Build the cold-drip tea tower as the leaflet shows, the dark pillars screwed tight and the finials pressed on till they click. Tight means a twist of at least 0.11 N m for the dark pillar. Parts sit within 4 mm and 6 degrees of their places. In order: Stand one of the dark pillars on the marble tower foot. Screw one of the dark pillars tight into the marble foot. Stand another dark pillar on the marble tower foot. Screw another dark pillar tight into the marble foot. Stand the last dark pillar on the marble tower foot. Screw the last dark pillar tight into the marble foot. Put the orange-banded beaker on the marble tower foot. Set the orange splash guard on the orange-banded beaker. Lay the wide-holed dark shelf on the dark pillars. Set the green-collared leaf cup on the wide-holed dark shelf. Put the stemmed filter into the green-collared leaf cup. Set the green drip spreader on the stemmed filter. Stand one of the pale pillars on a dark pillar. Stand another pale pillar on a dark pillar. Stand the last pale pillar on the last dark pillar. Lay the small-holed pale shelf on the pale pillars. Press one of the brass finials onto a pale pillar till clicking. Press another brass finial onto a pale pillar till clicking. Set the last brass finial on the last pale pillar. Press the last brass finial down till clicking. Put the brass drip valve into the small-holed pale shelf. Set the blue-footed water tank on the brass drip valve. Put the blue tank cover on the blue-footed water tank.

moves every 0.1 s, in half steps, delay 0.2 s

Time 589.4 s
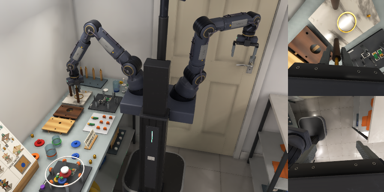C534 R652665605500600500597500478110e580610576 L381761647500600500577500564028e423636642

L503498499500386500500
L503498499500388500500
L501500498500386500500
L500500500500386500500
L500498500499388502500
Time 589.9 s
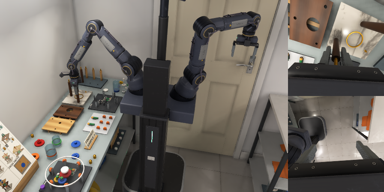C534 R652665605500600500597500478110e580610576 L381761647500600500484500599028e425638650

L502498501499388502500
L503500499500386500500
L501500498500392500500
L500498500500432500500
hold
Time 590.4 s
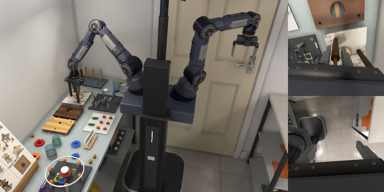C534 R652665605500600500597500478110e580610576 L381761647500600500407500537028e427641659

hold
L501498498500500500472
hold
hold
hold
hold
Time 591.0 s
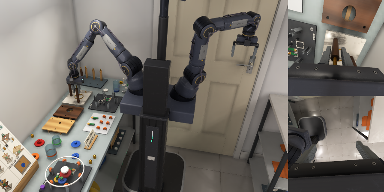C534 R652665605500600500597500478110e580610576 L381761647500600500400500507027e428642661

hold
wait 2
L498500499502518501500
L498500499502538501500
L498500499500568500500
L498500499500594500500
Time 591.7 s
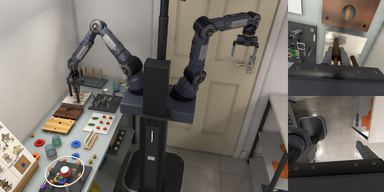C534 R652665606500600500597500478110e580610576 L381761647500600500401500515019e428641661

L498500499502608501500
L498500499500612500500
L498500499500612500500
L498500499500612500500
L498500499500610500500
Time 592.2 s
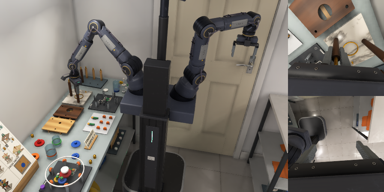C534 R652665605500600500597500478110e580610576 L381761647500600500439500579019e426639654

L498500499500610500500
L498500499500612500500
L498500499500610500500
L498500499500610500500
L498500499500610500500
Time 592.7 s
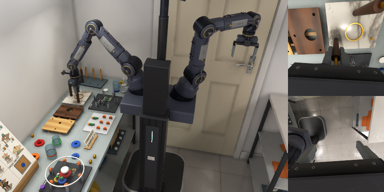C534 R652665605500600500597500478110e580610576 L381761647500600500543500590019e424637646

L498500499500610500500
L498500499500610500500
L498500499500610500500
L498500499500610500500
L498500499500610500500
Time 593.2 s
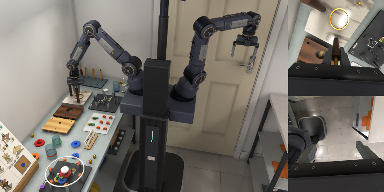C534 R652665605500600500597500478110e580610576 L381761647500600500599500513019e422636638

L498500499500612500500
L498500499500610500500
L498500499500606500510
L498500499499568502500
hold
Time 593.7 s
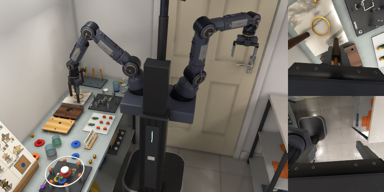C534 R652665605500600500597500478110e580610576 L381761647500600500565500424019e420637631

L502498501500504500500
L502498501500494500500
L500498500500454500500
L502500501500412500500
L502500501500390500500
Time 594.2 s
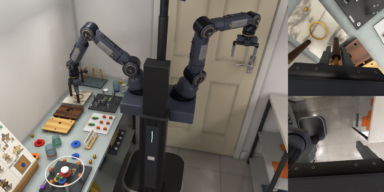C534 R652665605500600500597500478110e580610576 L381761647500600500553500415029e420637629

L503498499500384500500
L501498498500384500500
L501498498500388500500
L500500500500388500500
L500498500500384500500
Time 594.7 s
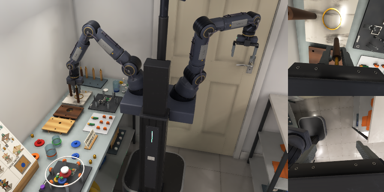C534 R652665605500600500597500478110e580610576 L381761647500600500600500497029e421636636

L502498501500386500500
L503498499500386500500
L503500499500388500500
L501500498500388500500
L500500500500388500500e506504523
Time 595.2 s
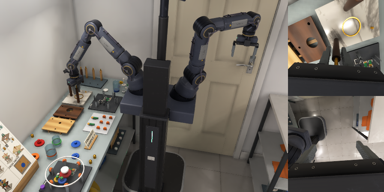C534 R652665605500600500597500478110e580610576 L381761647500600500553500585029e423637644

L500498500500386500500
L501498498500388500500
L503500499500388500500
L503500499500388500500
L500498500500386500500
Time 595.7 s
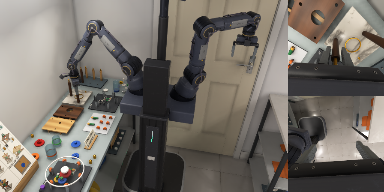C534 R652665605500600500597500478110e580610576 L381761647500600500455500589029e425638651

L500498500499386502500
L500498500499392502500
L503498499500432500500
L501500498500474500500
L501500498
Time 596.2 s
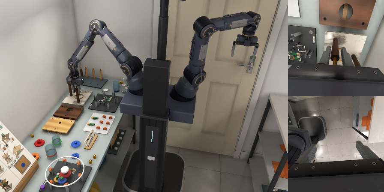C534 R652665606500600500597500478110e580610576 L381761647500600500401500512029e428641660

L500498500500500500471
hold
hold
L503500499
hold
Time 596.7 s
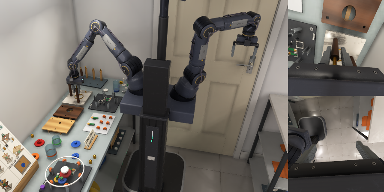C534 R652665605500600500597500478110e580610576 L381761647501600500400501507021e428642661

hold
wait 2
L498500499502518501500
L498500499502538501500
L498500499500568500500
L498500499500594500500
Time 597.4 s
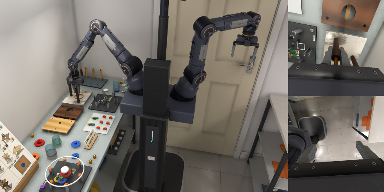C534 R652665606500600500597500478110e580610576 L381761647500600500401500515019e428641660

L498500499500610500500
L498500499500612500500
L498500499500610500500
L498500499500612500500
L498500499500612500500
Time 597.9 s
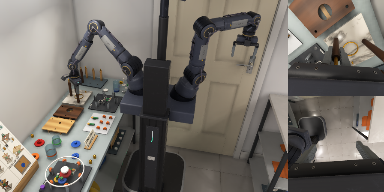C534 R652665605500600500597500478110e580610576 L381761647500600500447500585019e426639654

L498500499500612500500
L498500499500612500500
L498500499500612500500
L498500499500610500500
L497500501500612500500
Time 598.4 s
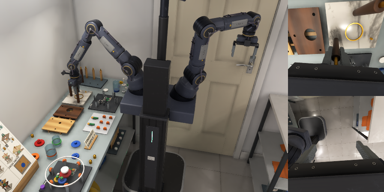C534 R652665605500600500597500478110e580610576 L381761647500600500543500590019e424637646

L497500501500612500500
L497500501500612500500
L498500499500610500500
L498500499500610500500
L498500499500610500500
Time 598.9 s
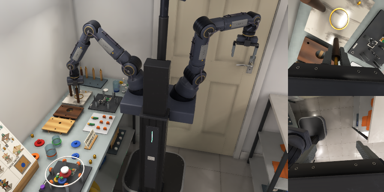C534 R652665605500600500597500478110e580610576 L381761647500600500599500513019e422636638

L498500499500614500500
L498500499500614500500
L498500499500606500510
L498500499500566500500
hold
